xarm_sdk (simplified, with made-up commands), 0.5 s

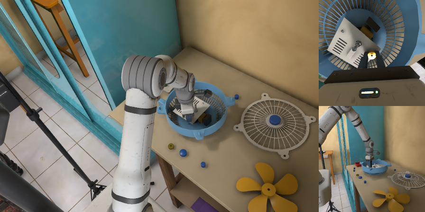R 533 207 59, 0 1 -100, -69 -72 -1, 22. Camera 20 -334 1095, 36 51 -78, 68 -72 -16
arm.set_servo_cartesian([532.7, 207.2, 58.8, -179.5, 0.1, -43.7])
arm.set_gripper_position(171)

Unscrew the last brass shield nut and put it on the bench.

arm.set_servo_cartesian([531.9, 207.5, 58.5, -179.6, -0.7, 17.5])
arm.set_gripper_position(0)
